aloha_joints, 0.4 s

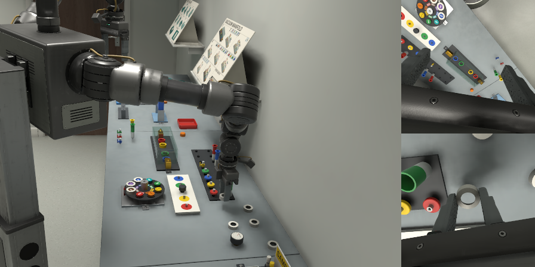R joints 83 46 -119 93 -56 -6 -17, 492 -378 53, 1 1 -100, -45 -89 -1, 34. L joints 138 12 -85 125 -69 45 -146, 313 51 503, 0 0 -100, 0 100 0, 110. Torso joints 885. Base. Camera -480 -1149 808, 67 63 -39, 70 -71 7
[2.407, 0.208, -1.492, 2.180, -1.210, 0.794, -2.553, 1.00, 1.448, 0.799, -2.077, 1.615, -0.969, -0.113, -0.297, 0.30, 0.885, 0.000, 0.000, 0.000]

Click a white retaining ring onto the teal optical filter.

[2.405, 0.208, -1.493, 2.180, -1.210, 0.792, -2.553, 1.00, 1.492, 0.718, -2.052, 1.887, -1.070, -0.217, 0.069, 0.00, 0.885, 0.000, 0.000, 0.000]
